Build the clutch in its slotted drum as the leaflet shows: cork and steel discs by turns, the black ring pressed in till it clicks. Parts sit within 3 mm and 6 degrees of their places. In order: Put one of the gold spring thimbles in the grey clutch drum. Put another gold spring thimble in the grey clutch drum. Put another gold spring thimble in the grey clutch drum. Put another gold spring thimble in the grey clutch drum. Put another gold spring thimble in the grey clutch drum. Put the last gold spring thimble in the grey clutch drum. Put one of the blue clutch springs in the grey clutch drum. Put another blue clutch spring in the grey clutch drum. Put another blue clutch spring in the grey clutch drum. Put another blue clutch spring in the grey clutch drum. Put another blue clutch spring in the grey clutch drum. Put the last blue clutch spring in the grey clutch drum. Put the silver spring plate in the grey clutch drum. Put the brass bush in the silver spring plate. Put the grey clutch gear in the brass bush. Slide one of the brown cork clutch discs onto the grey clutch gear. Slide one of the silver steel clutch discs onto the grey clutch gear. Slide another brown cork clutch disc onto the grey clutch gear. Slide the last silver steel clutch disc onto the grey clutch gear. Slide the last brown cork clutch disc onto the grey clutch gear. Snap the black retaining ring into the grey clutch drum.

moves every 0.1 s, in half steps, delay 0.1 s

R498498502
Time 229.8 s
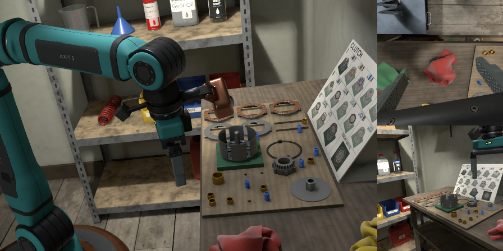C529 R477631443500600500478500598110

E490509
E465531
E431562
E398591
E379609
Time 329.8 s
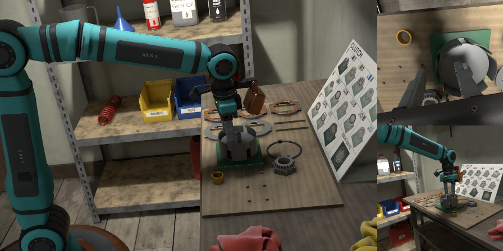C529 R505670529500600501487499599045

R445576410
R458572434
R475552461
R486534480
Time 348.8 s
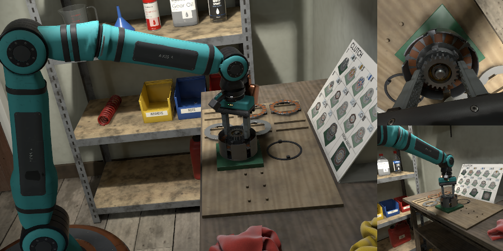C529 R515676546500600500414500551056

hold
hold
R497498499500500500505
hold
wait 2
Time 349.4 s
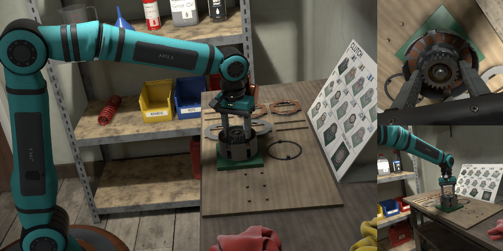C529 R515676546500600500414500551061

R499486503
R501468506500498500500
R512462528500492500500
R526474564500480500500
R544502599500468500500
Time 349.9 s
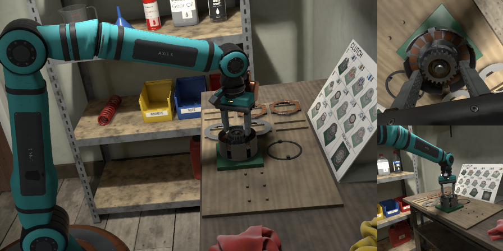C529 R515672547500600500414500550061

R555528625500454500500
R558548634500448500474
R556560635502444499500
R550564621502450499500
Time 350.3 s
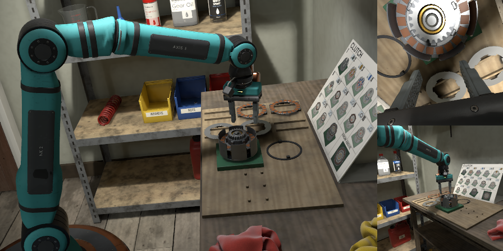C529 R525676568500600499403500526044

R540562597502460500500
R528552567502474500500
R515538537502484500500
R507522516
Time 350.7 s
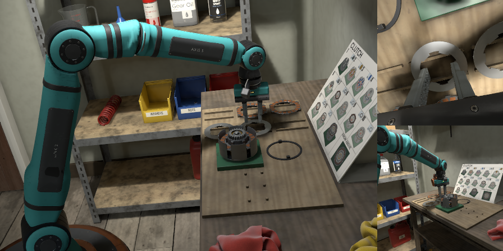C529 R531687584500600499400500504035

hold
hold
hold
hold
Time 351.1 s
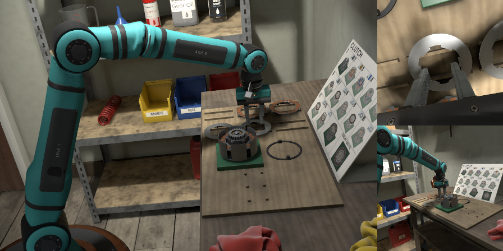C529 R532689586500600500400500502035

R498508498
R498518500
R498524500
R500522500
hold
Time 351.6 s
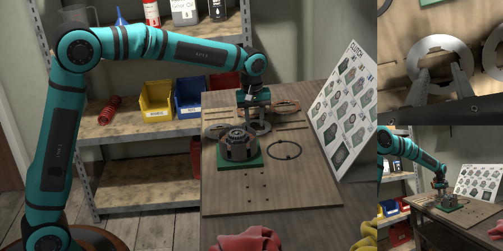C529 R532692586500600500400500502035

R498506498
R498500498
R498498498500500500515
hold
